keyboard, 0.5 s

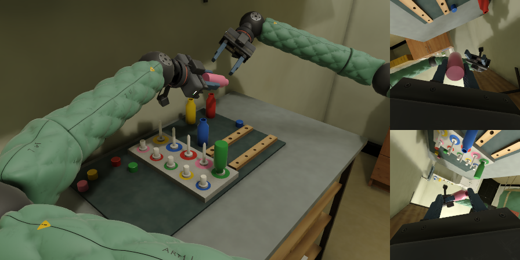R 96 347 984, -50 43 -75, 80 55 -22, 58. L 50 343 847, 67 37 65, -44 -51 74, 36. Base. Camera 610, 1 51 86, 100 -1 0

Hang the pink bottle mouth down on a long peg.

R> a28 f28 w21 i18 q8 l6 L> a2 f17 s19 k12 e3 j15 x3
